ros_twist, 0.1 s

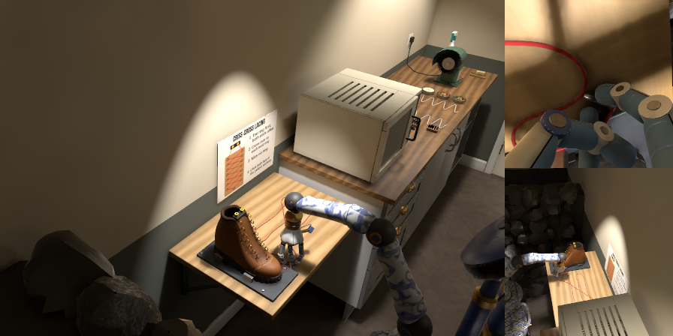R 544 -59 814, -11 17 -98, -49 85 20, 23, tips 0 28 103, 13 8 147, -13 8 147. Base. Camera 121 1125 2038, 38 -75 -54, -87 -48 5

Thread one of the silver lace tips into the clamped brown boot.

twist: {linear: {x: 0.000, y: 0.000, z: 0.000}, angular: {x: 0.00, y: 0.00, z: 0.00}}
gripper: {position: 0.026}
thumb: {thumb_x: 0.000, thumb_y: 0.000, thumb_z: 0.000}
index: {index_x: -0.026, index_y: -0.012, index_z: -0.006}
middle: {middle_x: 0.008, middle_y: -0.010, middle_z: 0.003}
cmd_vel: {linear: {x: 0.000, y: 0.000}, angular: {z: 0.00}}
